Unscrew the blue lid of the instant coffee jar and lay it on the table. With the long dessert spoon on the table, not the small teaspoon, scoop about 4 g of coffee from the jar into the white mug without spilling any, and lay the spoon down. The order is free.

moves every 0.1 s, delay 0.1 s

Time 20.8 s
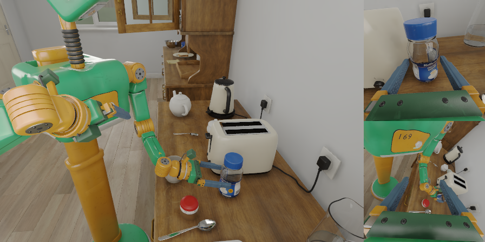C529 R459566363512557581588457518080e406557317 L544639391596526505506495400080e464611433

hold
hold
L502501501
L504503501
L510505502
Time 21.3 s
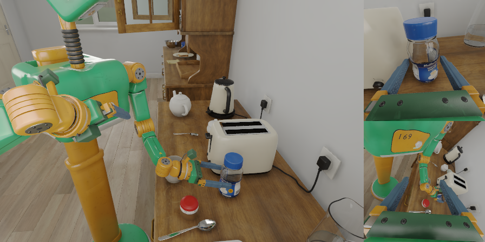C529 R459566363512557581588457518080e406557317 L545639391596526505506495400080e464611433

L515508503
L519511502
L520511502
L515508502
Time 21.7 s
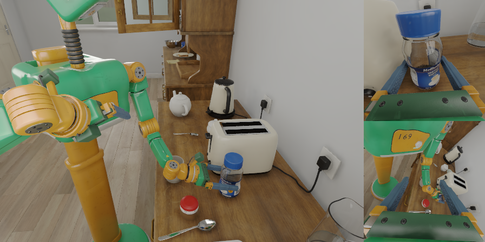C529 R459566363512557581588457518080e406557317 L552643391596526505506495400080e469610431

L509505502
L504502502
hold
hold
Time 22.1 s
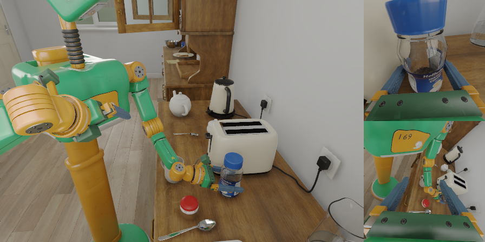C529 R459566363512557581588457518080e406557317 L556645391596526505506495400080e473608428

hold
L499500500500500500460
L499500501500500500460
L499499501500500500460
L499499501500500500490
